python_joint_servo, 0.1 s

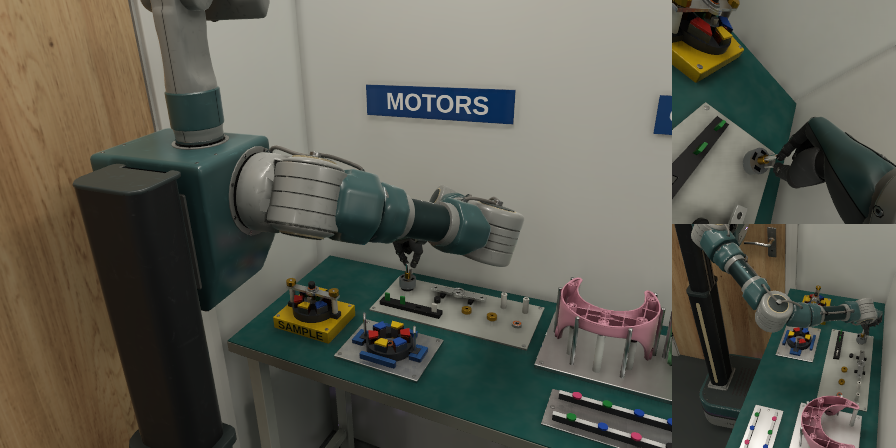R joints 61 38 -77 70 102 -46 -71, 629 -100 69, 23 2 -97, 12 99 5, 0, tips 15 37 125, 16 56 126, 7 43 74, -10 40 66, -21 39 59. Torso joints 769. Base. Camera -541 -541 737, 80 44 -41, 46 -89 -7
arm.servo_j([1.066, 0.656, -1.340, 1.225, 1.782, -0.807, -1.237])
arm.gripper.move(0.000)
arm.move_thumb(0.015, 0.037, 0.125)
arm.move_index(0.016, 0.056, 0.126)
arm.move_middle(0.007, 0.043, 0.074)
arm.move_ring(-0.010, 0.040, 0.066)
arm.move_little(-0.021, 0.039, 0.059)
torso.move(0.769)
base.move(0.000, 0.000, 0.000)

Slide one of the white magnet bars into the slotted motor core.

arm.servo_j([1.063, 0.654, -1.338, 1.219, 1.784, -0.807, -1.244])
arm.move_thumb(0.015, 0.042, 0.125)
arm.move_index(0.017, 0.051, 0.125)
arm.move_little(-0.021, 0.039, 0.060)
